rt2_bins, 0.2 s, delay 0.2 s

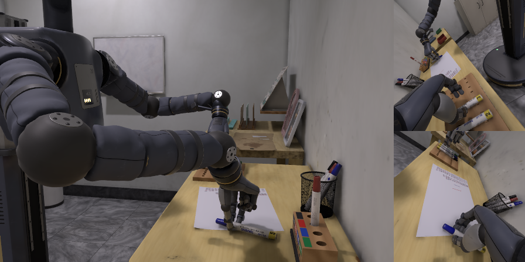R 505 -136 19, 0 0 -100, 47 88 0, 10, tips 14 31 125, 24 56 125, 6 57 125, -10 41 57, -21 41 51. L 449 320 73, 0 0 -100, 11 99 0, 28, tips 15 -26 124, 24 -69 125, 6 -69 125, -10 -40 66, -22 -39 60. Base. Camera 473 -866 354, -7 98 -16, 100 7 0

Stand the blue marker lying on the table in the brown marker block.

0 128 128 136 128 128 128 255 128 128 128 128 128 128 128 128 128 128 128 128 128 128 128 128 128 128 128 128 128 181 128 128 128 128 128 128 128 128 128 128 128 128 128 128 128 128 128 128
